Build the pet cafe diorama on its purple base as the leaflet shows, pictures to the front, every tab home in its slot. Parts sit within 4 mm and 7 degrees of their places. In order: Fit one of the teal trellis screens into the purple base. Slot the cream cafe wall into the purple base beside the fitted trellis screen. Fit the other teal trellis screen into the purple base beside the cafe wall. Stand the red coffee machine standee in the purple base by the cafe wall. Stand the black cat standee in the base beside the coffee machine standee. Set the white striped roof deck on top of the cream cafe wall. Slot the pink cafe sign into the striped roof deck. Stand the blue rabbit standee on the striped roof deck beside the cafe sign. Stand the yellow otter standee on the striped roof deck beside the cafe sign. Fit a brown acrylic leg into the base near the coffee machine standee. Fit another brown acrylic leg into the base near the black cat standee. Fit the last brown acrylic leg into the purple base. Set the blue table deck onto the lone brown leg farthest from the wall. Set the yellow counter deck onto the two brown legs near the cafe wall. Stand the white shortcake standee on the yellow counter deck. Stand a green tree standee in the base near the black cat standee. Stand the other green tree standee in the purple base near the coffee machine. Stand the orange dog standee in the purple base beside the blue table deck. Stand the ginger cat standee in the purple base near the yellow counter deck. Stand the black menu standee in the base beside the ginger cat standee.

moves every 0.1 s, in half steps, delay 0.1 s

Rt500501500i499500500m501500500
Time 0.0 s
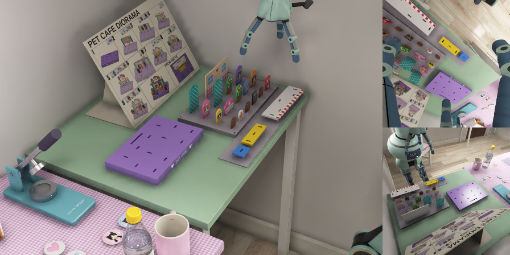C535 R552678595501600500464500407142t500418647i571541647m429541647e613570552

R492500506500510500500t500512500i490494500m510494500
R479498517500526500500
R471498523500534500500t500510499i491495499m509495499
R471498523500536500500t500507499i491495499m509495499
R474496522500538500500t500506500i490495500m510495500
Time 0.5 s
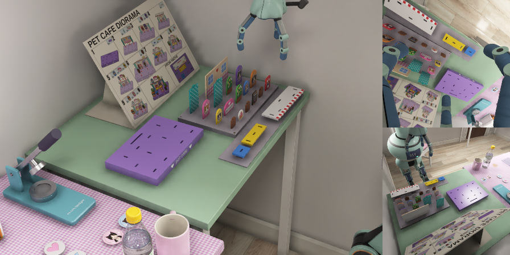C535 R548677599501600500447500415122t500431647i560534647m440534647e610572554

R476496521500538500500t500506500i490494500m510494500
R476498521499538502500t500506500i489494500m511494500
R476498519499538502500t500507500i490494500m510494500
R476498519500538500500t500508500i490494500m510494500
R476498519502536501500t500508500i490494500m510494500
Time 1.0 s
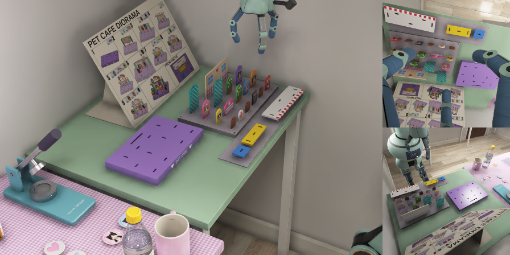C535 R541676604501600499420500440091t500441646i544526647m456526647e604575558

R476498519502538501500t500509500i490494500m510494500
R479498517500538500500t500509500i490494500m510494500
R479498517500538500500t500511500i490494500m510494500
R476498519499538502500t500512500i490494500m510494500
R476498519499536502500t500512500i491494500m509495500
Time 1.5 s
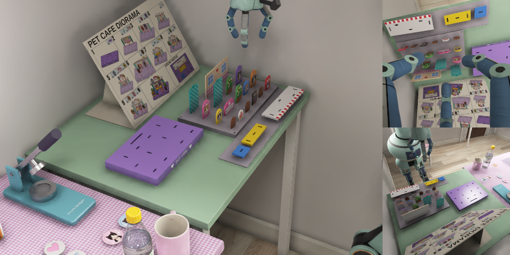C535 R535676609501600500404501471059t500456647i530517647m470517647e600579562

R478498519500536500500t500512500i495497500m505497500
R478498519500538500500t500512500i496498500m504498500
R476498519500538500500t500503499i495497498m505497498
R476498519500538500500t500509497i485491494m515491494
R476498519500536500500t500504499i496498498m504498498
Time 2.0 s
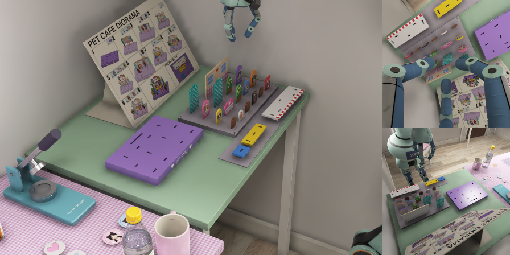C535 R528675615501600499400501510031t500472646i518510645m482510645e594584566

R474498520502538501500t500512497i489494495m511494495
R474496522501538502500t500500502i508505503m492505503
R474496522499538502500
R471498523500536500500m491505504
R476500519500526500500
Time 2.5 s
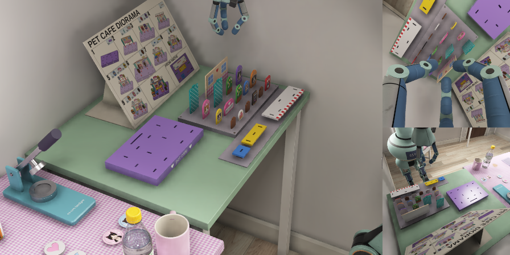C535 R522674620500600500409500541029t500476646i519511645m481511645e590588570

R490500508500512500500
hold
hold
hold
B505501500
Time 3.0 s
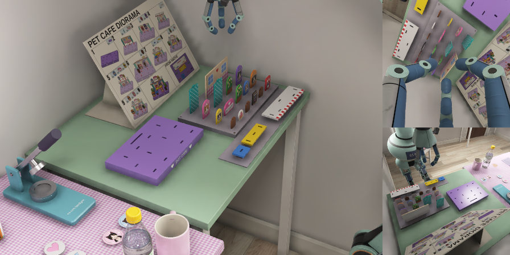C535 R519674622500600500413500549033t500475647i522512646m479512646e587591572

B518505500
R496502501500500500500 B533508500
B542510500
B541510501
B530508501
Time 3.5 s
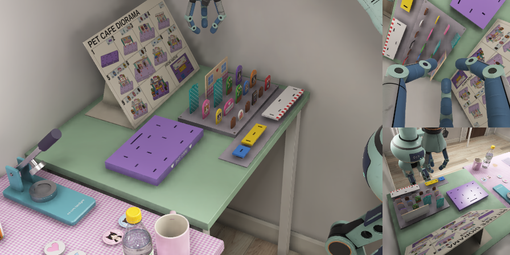C535 R502675624500600500413500549033t500475647i522512646m479512646e571591574

B513504500
hold
hold
hold
hold
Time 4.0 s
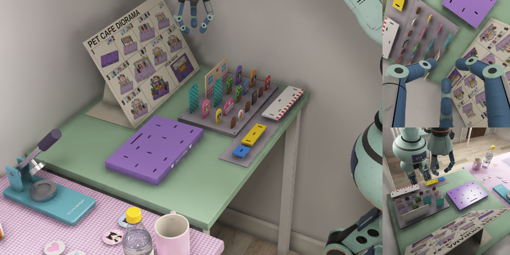C535 R500674624500600500413500549033t500475647i522512646m479512646e567591574

hold
hold
hold
R500506500
R502524499e500524500
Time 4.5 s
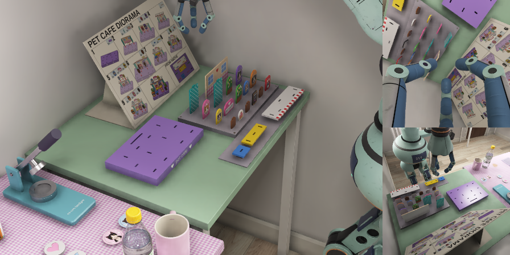C535 R499675624500600500413500549033t500475647i522512646m479512646e567591574

R502540499e502548499
R504544499e502562499
R500528500e502550499
R496522501e500532500
R495508503
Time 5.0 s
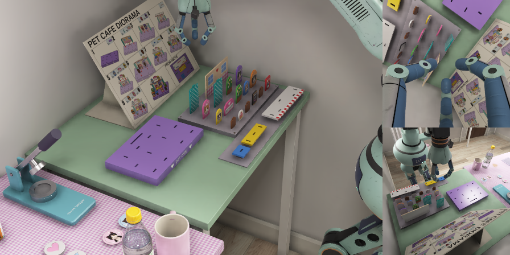C535 R500684624500600500413500549033t500475647i522512646m479512646e568602574

R498500501
R500500500
hold
hold
R500488500
R499482502
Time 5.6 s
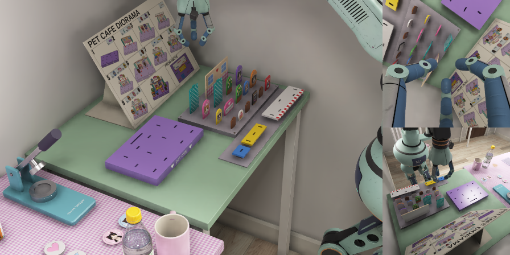C535 R499684624500600500413500549033t500475647i522512646m479512646e568603574

R497512505
R492554508
R489584510
R489596510500502500500
R494600507
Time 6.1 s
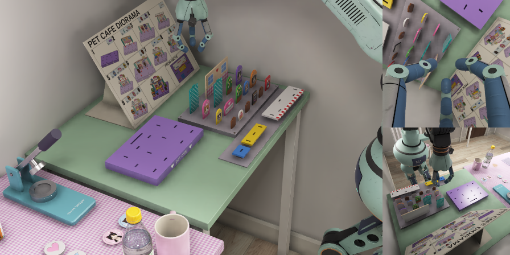C535 R498692625500600500413500549033t500475647i522512646m479512646e565607576

R497598505500502500500
R497596503
R498584501
R500568500500500500500
R500550500
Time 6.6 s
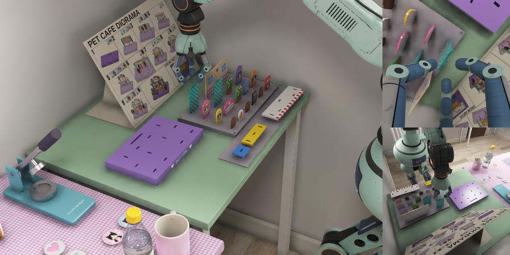C535 R497718627501600499413501550033t500475647i522513646m479512646e559617580

R500536500
R500528500
R500514500
R500504500
hold
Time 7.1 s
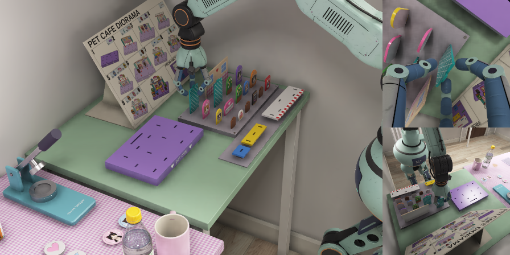C535 R497728627501600499413501550033t500475647i522512646m479512646e557622582

hold
R502498501t500505500i497498500m504498500
hold
Rt500505500i497498500m504497500
Rt500505500i497498500m504497500
Rt500505500i497498500m504497500
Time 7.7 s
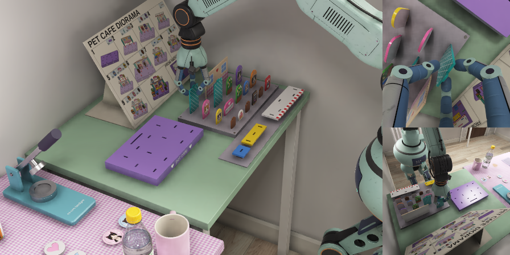C535 R497727627501600499413501550025t500481647i519511646m482510647e557621582

Rt500505500i496498500m504498500
Rt500505500m505498500
Rt500505500i496498500m505498500
Rt500505500i496498500m505497500
Rt500505500m505497500
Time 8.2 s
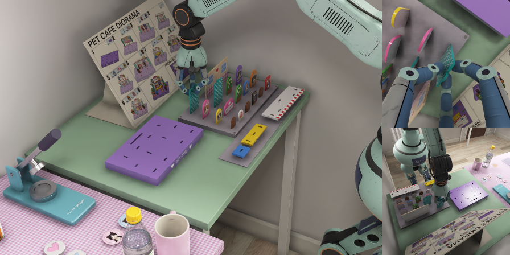C535 R497727627501600499413501550011t500488647i514508646m489507647e557621582

Rt500501500i496498501m501499500
Rt500500499i496497500
Ri495497500
Ri494496499
Ri495496499
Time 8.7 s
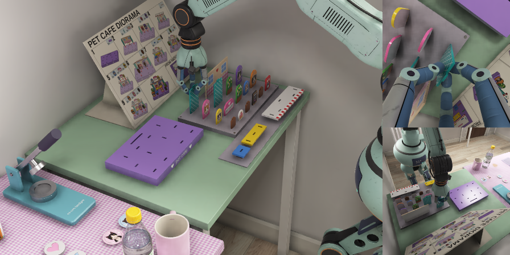C535 R497727627501600499413501550007t500488647i509506647m490506647e557621582

Rt500502499i498498499m502498499
Rt500511494i489493492m513492492
Rt500519489i480487484m523486484
R500498500t500524485i474484478m526484478
R500490500i476484479m524485480
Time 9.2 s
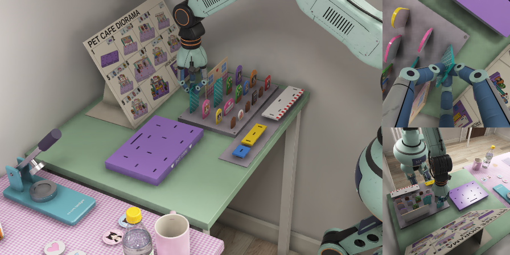C535 R497727627501600499413501550000t500490646i505504646m494505645e557621582

R501478498
R497464495500498500500m524485479
R492454490500494500500
R480450474500482500500
R469454459500470500500
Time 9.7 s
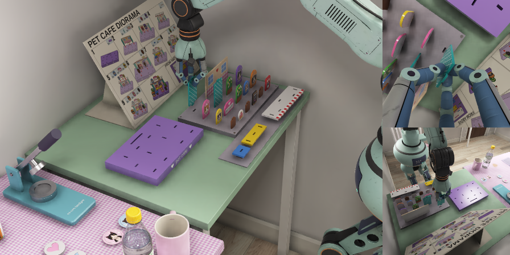C535 R496719625501600500412501547000t500491646i505504645m495505645e558618580

R463464451500464500500i475484478
R462474449501462498500
R461482451501462498500
R461486451500464500500
R461488451500464500500
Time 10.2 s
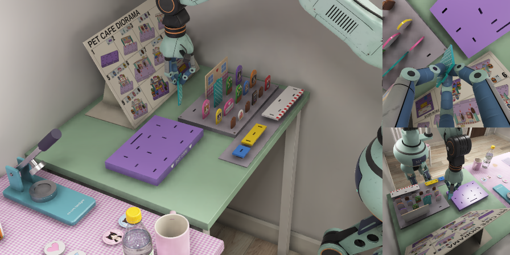C535 R486711612501600500401501515000t500491646i505505645m495505645e556616573

R463490451500462500500
R463494453499462502500
R465494454498464501500
R465494454498464499500
R465496454500464500500
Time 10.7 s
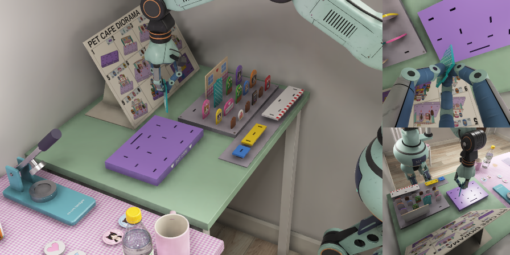C535 R476708599501600500402501480000t500491646i505505645m495505645e552618567

R465498454500464500500
R465498454500462500500
R464500455500464500500
R463500453500464500500
R461502451499462502500
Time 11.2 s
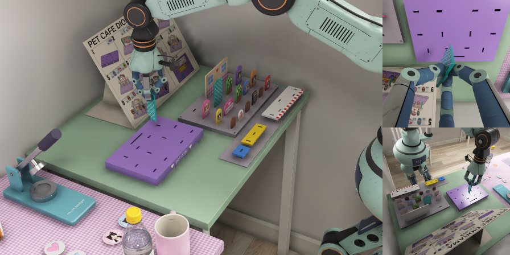C535 R466708587501600500415501448000t500491646i505505645m495505645e546623562

R461502451501462502500
R462504449502464501500
R460506448500464500500
R456512445500464500500
R456518445500466500500
